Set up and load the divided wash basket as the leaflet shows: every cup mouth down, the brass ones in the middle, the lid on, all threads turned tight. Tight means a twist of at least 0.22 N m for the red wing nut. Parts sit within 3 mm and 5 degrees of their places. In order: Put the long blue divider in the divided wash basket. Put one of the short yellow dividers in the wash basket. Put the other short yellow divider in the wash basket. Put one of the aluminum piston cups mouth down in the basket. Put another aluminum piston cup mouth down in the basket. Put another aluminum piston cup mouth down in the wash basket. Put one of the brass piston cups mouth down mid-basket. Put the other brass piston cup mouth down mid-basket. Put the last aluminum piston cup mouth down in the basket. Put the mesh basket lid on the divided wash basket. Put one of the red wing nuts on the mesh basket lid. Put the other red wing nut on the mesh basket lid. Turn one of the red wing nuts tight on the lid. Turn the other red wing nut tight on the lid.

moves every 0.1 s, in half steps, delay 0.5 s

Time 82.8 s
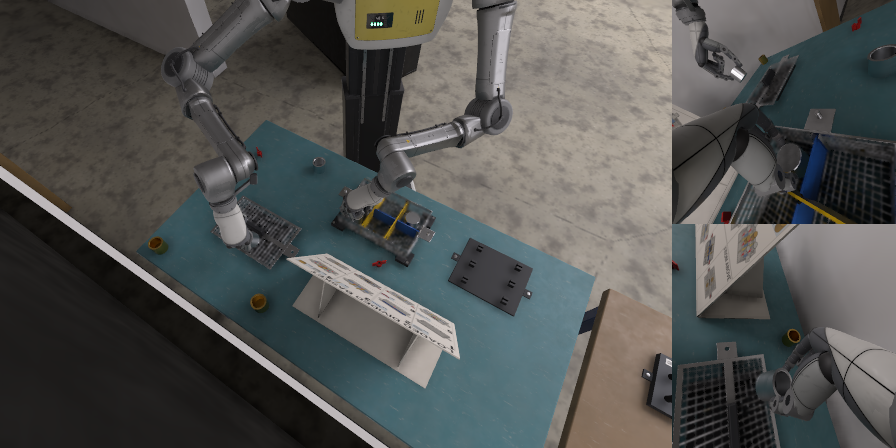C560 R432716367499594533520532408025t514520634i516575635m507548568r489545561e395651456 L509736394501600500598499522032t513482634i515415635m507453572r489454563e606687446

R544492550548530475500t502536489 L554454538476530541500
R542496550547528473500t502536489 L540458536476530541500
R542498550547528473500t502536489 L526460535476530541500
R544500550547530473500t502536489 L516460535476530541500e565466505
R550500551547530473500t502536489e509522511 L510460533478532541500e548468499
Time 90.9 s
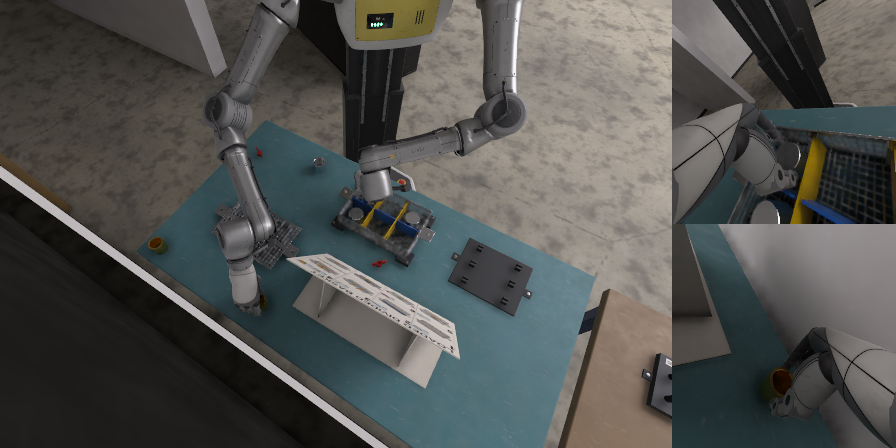C560 R437741324500600500509500400028t513519634i516579636m507547581r489544571e421668434 L519739411500600500521500402024t514477634i516423635m507452568r489453560e596660416

R502494504t503535488i504465487m500500497r500500497 Lt501465489
Rt503535489m500500497r500500497 Lt501465489
Rt504534489m500500497r500500497 Lt501465489
Rt504535489m500500497r500501497 Lt501465489
Rt504535488m500500497r500501497 Lt501465489
R502482504t504535488m500500497r500501497 L500498504500498500500t500482496i502519496
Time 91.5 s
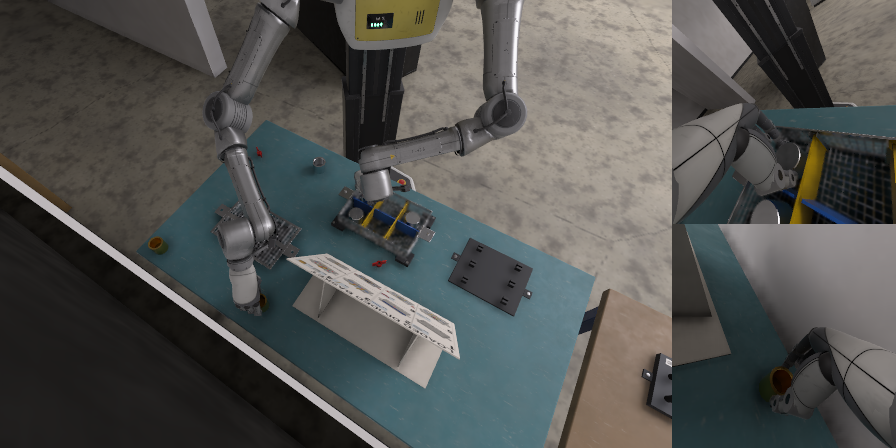C560 R437741324500600500509500400023t514523634i519577635m507547576r489544567e421668434 L519739411500600500521500402024t514477634i516423635m507452568r489453560e596660416

R502460504t504535488m500501497r500501498 L502498504500496500500t500500501i500501500
R503446526507504493500t504535489 Lt500501500i500499500
R505446564520512482500t504535489m500501498r500502499 L502498502500502500500
R508452596531518475500t504535489r500501499 Lt500499499i500499500
R510456610539522470500t504535488e446468538 L500496504498498500500t500500499
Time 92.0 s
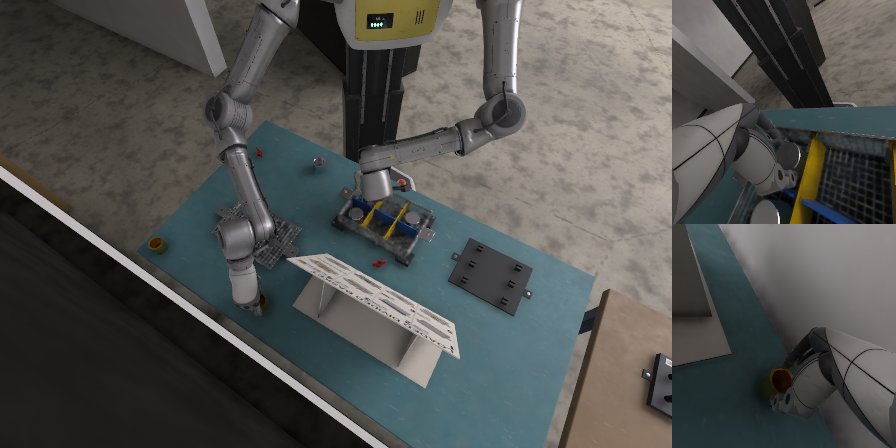C560 R437741324500600500509500400023t514523634i518577635m507547571r489545562e421668434 L519739411500600500521500402024t514477634i516423635m507452568r489453560e596660416

R515462607545524465500t505535488 L502484504t499504500i500496500m500500501
R520466596546526463500t505535488 L502466502500502500500t499504500i500495500m500501506r500502505
R525468586546526463500t505535488 L502450502500502502500e508472483
R526472578546526463500t505535489 L504438502500500504500t499504500i500495500m500500507r500501506
R530476573548526463500t505535489 L507428511504492516500t499502500i500497500m500500506r500501505
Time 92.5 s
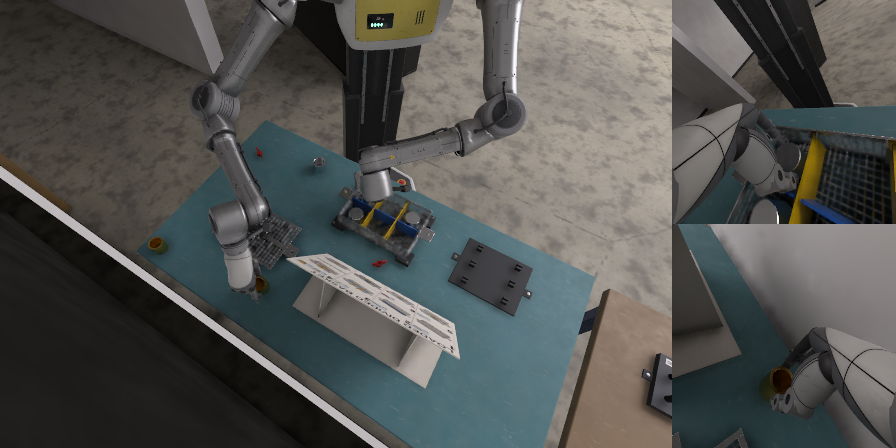C560 R439729339514598515499515401024t514523634i518577635m507548568r489547560e408662444 L519739411500600500521500402028t514480634i516420636m507452568r489453560e597660416

R530476571548526463500t505535489 L511420529510482533500m499500505r500501505
R532476571546526463500t505535489 L516422537513476547500
R535478569544526463500t505535488 L518432538514474553500m500500502r500501502
R537480568546526463500t505535488 L516444539514474553500
R537480568546526463500t505535489 L510452535514474553500
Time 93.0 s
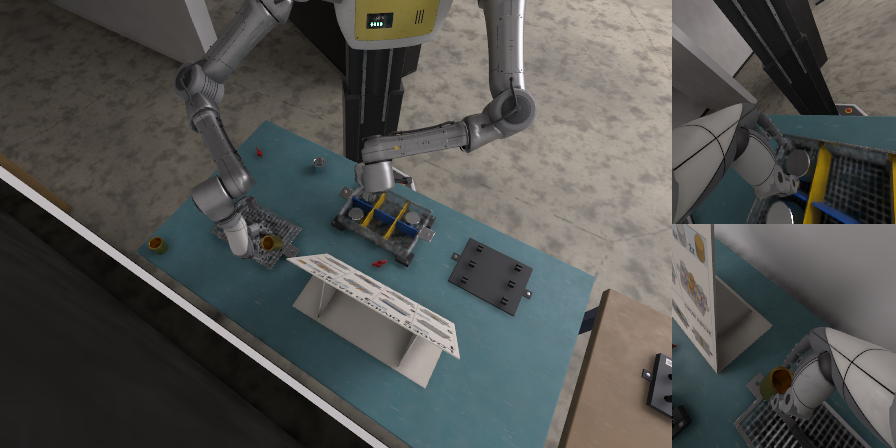C560 R447720364552574542488555417024t514523634i518577635m507548567r489547560e401658451 L519727412497600500522500403036t513485634i516414636m507453575r489455566e604654413

R540480572546526463500t505535489 L501458532514474553500
R546478576544526463500t505535489 L491464529514474553500
R559476578544526461500t505535489 L480468516514474555500
R571472581546526461500t506535489 L471470493512472555500
R581470582544526463500t506535488 L461470472512472553500e469564564
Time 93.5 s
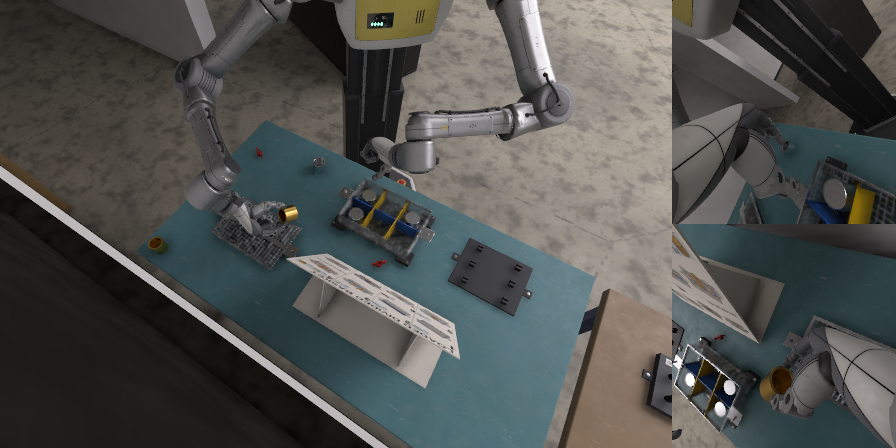C560 R457713383582531548496587450024t514523634i518577635m507548567r489547560e399661460 L521708421455589504538524411037t513486634i516413636m507453580r489457571e632663429

R587470579539524468500t506535488 L453468457511474551500
R579474566531518473500t506535489 L451478459508480539500
R559480548524512479500 L455498479504490520500
R535488528515508488500 L467510493
R518494514 L486506499500498502500
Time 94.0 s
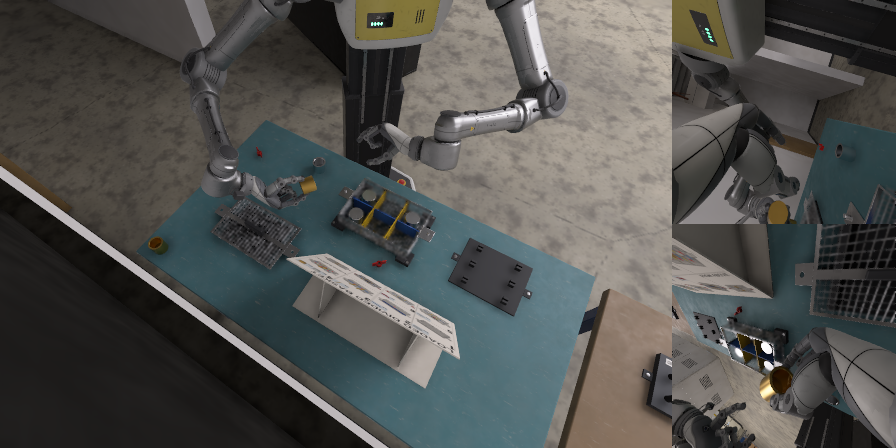C560 R473705402595484528520597487024t514523634i518577635m507548567r489547560e399666479 L514697423418557497540553425037t513486634i516413636m507453580r489457571e635680451

hold
hold
hold
hold
hold
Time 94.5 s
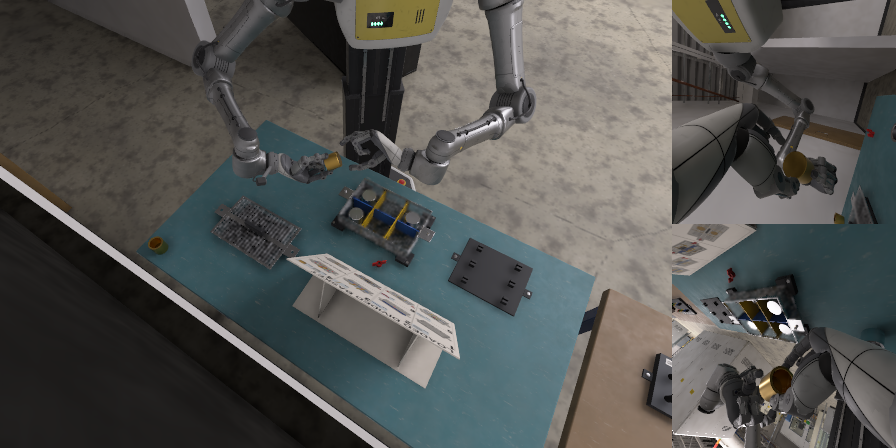C560 R488699414592463510537593504024t514523634i518577635m507548567r489547560e402670490 L502694416408538490534566433037t513486634i516413636m507453580r489457571e624687455

R500498502
hold
R502498504
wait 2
R502498502 L490504501500502500500i500502500
L480508498502504502500t500497500i500504500
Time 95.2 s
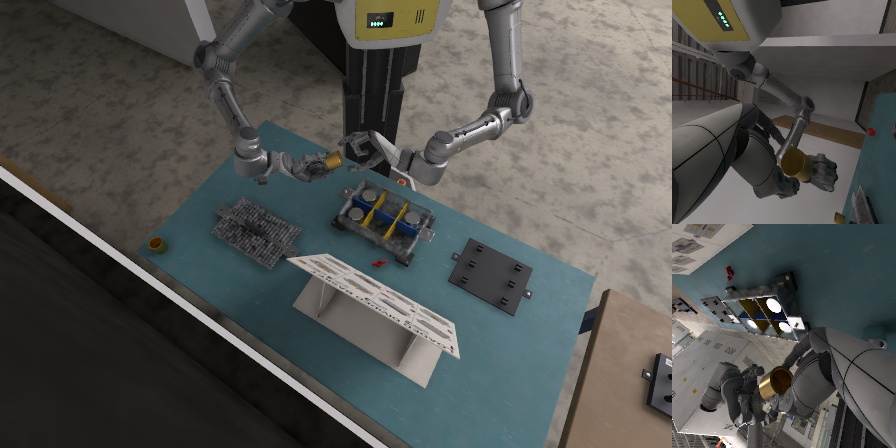C560 R488699414592463510537593504024t514523634i518577635m507548567r489547560e402670490 L502694416408537490534566433037t513486634i516413636m507453580r489457571e624688455

L478510498i500505500
L480508500500502500500t500497500i500505500
L488502501t500497500i500506500
Li500506500
Lt500497500i500503500
Lt500496500i500500499
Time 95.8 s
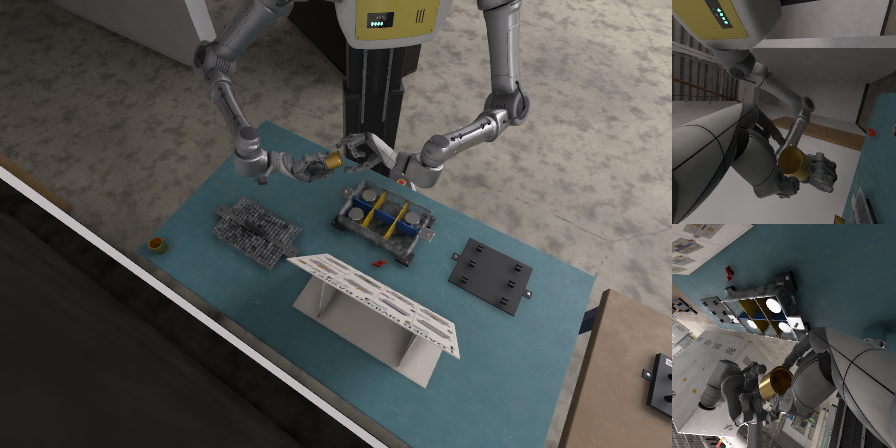C560 R488700414592463510537593504024t514523634i518577635m507548567r489547560e402670490 L499696415407537492532567433033t513484634i516417636m507453580r489457571e620688454

L502500502t501496500
Lt500495499i501508499
Lt501483496i503522495m500500497r500499498
Lt503471492i505534490r500500497
Rt505526493i502473492 Lt503466490i505536487m500500496r500500497
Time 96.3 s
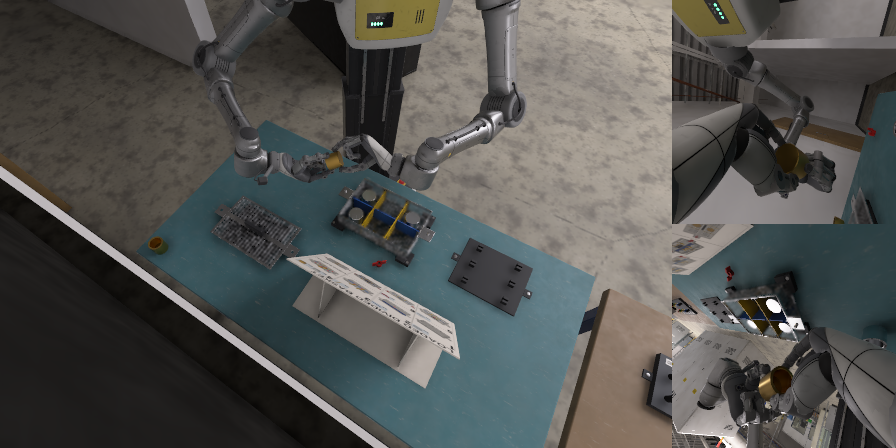C560 R489700414592463510537593504024t514523634i518577635m507548567r489547560e402670490 L497696415407537493532567433028t513480634i516420636m507453580r489457571e618688453

R502498502498500498500t502509498i500490498 Lt503466490i505536487m500500497r500500497
R500498502496502498500t500499500i501500500 Lt503466489m500500497r500500497
R500498504498500500500i501500500 Lt503466489m500500497r500500497
R500498504502498500500t500498500i501499500 Lt502469491i505532490m500500497r500499497
R500498502500500500500i500499500 Lt501478494i504524493m500500497r500499497
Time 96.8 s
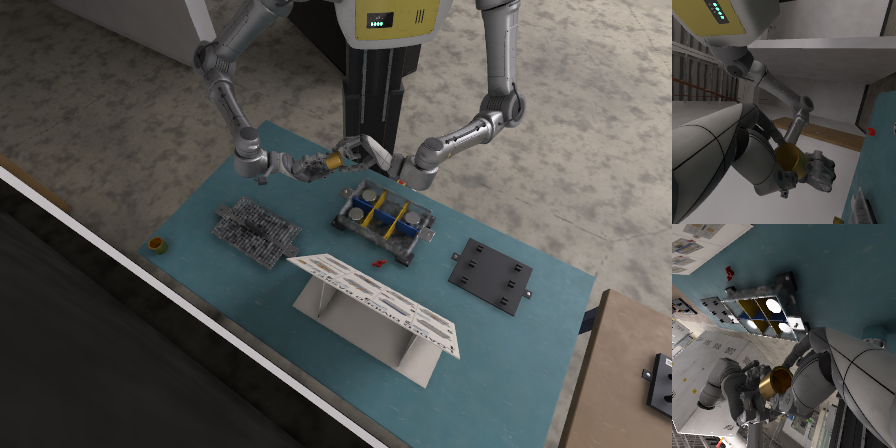C560 R489700414592463510537593504023t514523634i517578636m507548567r489547560e402670490 L497696415407537493532567433024t514478634i516423635m507453577r489457568e618688453

R498498502t499496500i500501500 L504496504t500485497i503517496m500500497r500499497
R482504502t499493500i499506500m500499505r500498504 L513494505t500485497m500500497r500499497
R459512496502498504500t499491500i499510499m500499506r500499506 L523490504t500484497i502516496m500500497e520492496
R430516485499498514500t499494500i498510499m500500508r500499506 L530482503500502496500t501483497m500499498r500499499
R409514474497498525500i499503499m500500507r500499506 L538476498497504490500t501483497i502514497r500499499
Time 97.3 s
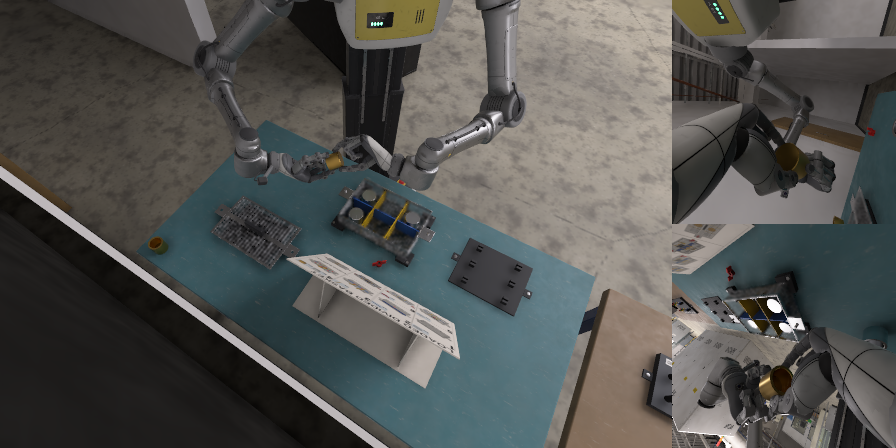C560 R488700414592462510537593503027t514521634i518581636m507548567r489547560e402670490 L497696415407537493532567433024t514478634i515423635m507453572r489456563e618688453

R394512469493498531500i500498500m500500506r500499505 L545470491494510481500t501481496i502515496
R390510465492498535500r500499504 L549470485493514475500t501477495i502519495
R388510464492498541500t500501500 L546484483493516471500t502473494i503522494
R388510464493498545500m500500501 L542502483493516469500t502470492i503525492
R388508464489498549500 L535514484493516469500t503467490i505529490
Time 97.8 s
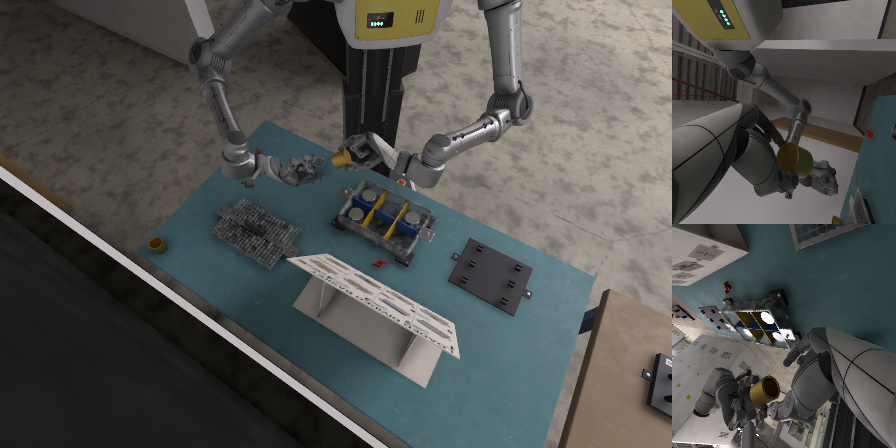C560 R474703411595472511528596503041t512512634i516592635m507547576r489545567e397664488 L503693415409541493534565432025t514479634i516425635m507452568r489454560e625685451

R390508463488496556500 L529520487491516469500t503465489i505532488
R394506465488496560500 L525522491491516469500t503465489e494450446
R398506467488498560500 L523522491492516467500t503466489
R402506468488498560500 L519522492492516467500t503466489
R404506468486498562500 L517524494493516469500t503466489
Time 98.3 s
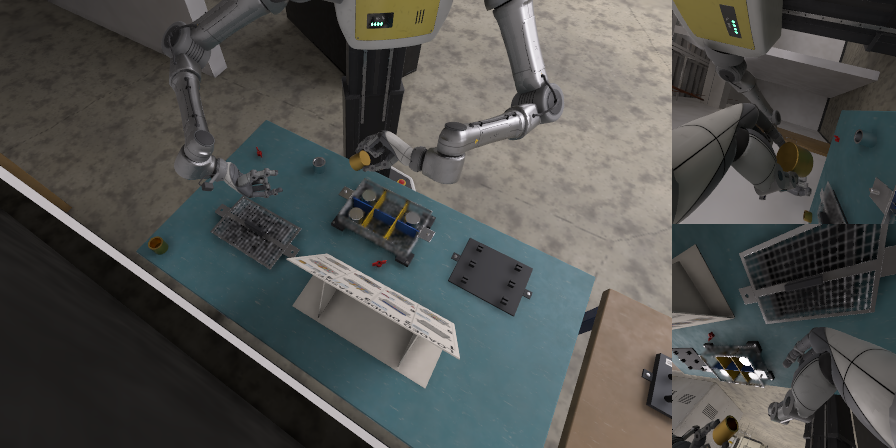C560 R442708401598511514490599496039t512513634i517589635m507547580r489544571e388648481 L515693410423564502539549422024t514478634i517425635m507452568r489454560e633671437

R402508468486498562500 L517524494493516469500t503466489
R402510466486498562500 L519524494490516467500t503466489
R400512466488498560500 L521524492490516467500t504466489
R398514467488498558500 L521524492493516469500t504466489
R396514465488498554500 L525528491493516469500t504466489
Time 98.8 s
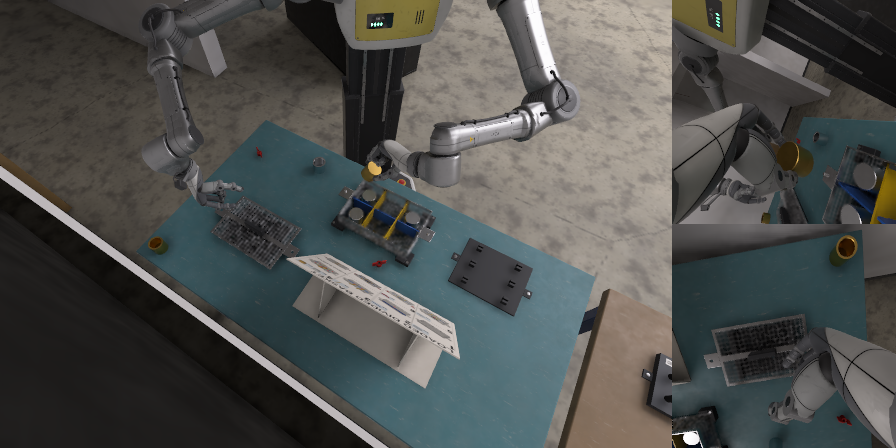C560 R413713391578562513440579485039t512513634i517589635m507547580r489544571e383634476 L521701407446584506539531413023t514477634i518425635m507452568r489454560e630659424

R398516465489498547500 L529530489490516467500t504466489
R398518467491498543500 L535530486490516467500t504466489
R398520467490498539500 L537530486491516469500t504466489
R406526470492498535500 L529532491493512477500t504466489e468486483
R421534474493498531500 L520534496496508484500t504466489e473494491
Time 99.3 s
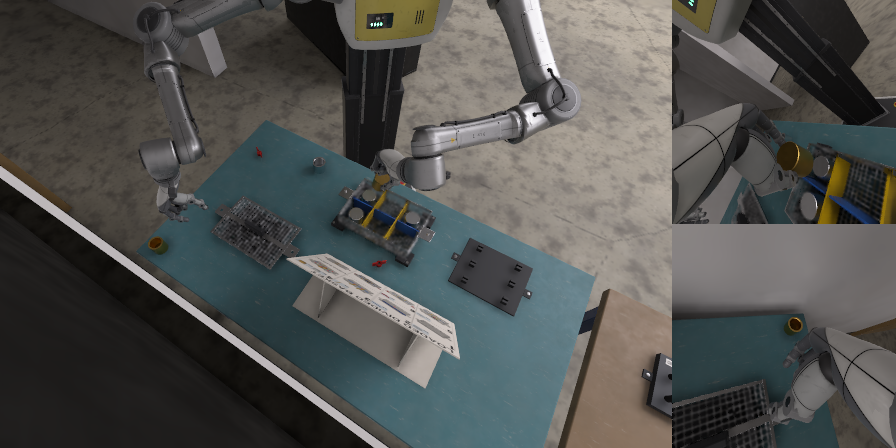C560 R382718381536593507410536477039t512513634i517589635m507547580r489544571e384634471 L528710405474596505532514406023t514477634i518425635m507452568r489454560e622651416

R456540485494498519500 L510528499497504490500t504466489
R488540497497500508500 L504518502t504466489
R502524504 L502508504t504466489
Lt504466489
Lt504466489
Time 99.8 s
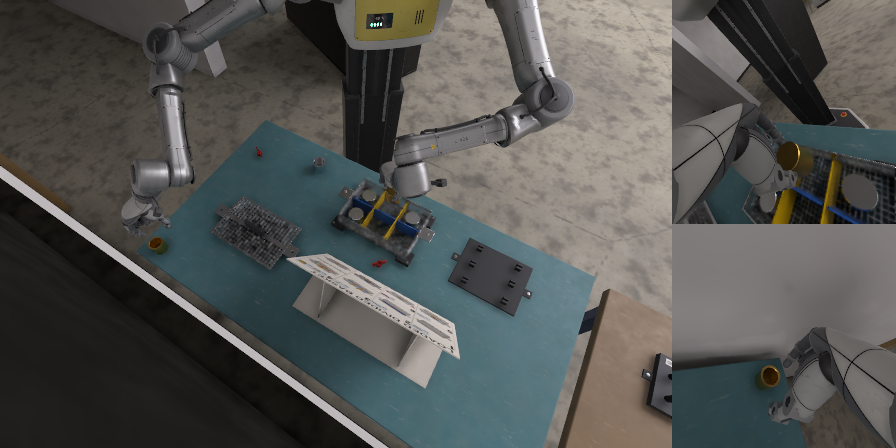C560 R354725372504600501404504474039t512513634i517589635m507547580r489544571e389643463 L536720401498600501521501402023t514477634i517425635m507452568r489454560e614647411

Lt504466489
Lt505466489
Lt505466489
Lt505466489
L500494504t505466489
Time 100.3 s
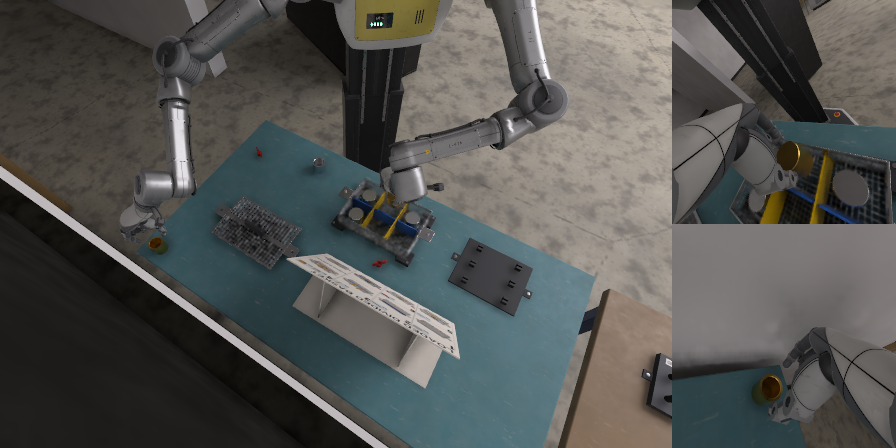C560 R352731371500600500403500474039t512513634i517589635m507547580r489544571e391648461 L537723401500600500521500402023t514477634i517425635m507452568r489454560e613648411

Lt505466489
R502496502 L502496502t505466489
Lt505466489
Lt505466489
R502504502t500501500i499497500 L500508504t505466489
R500518502t500501500i500497500 L498526504t505466489
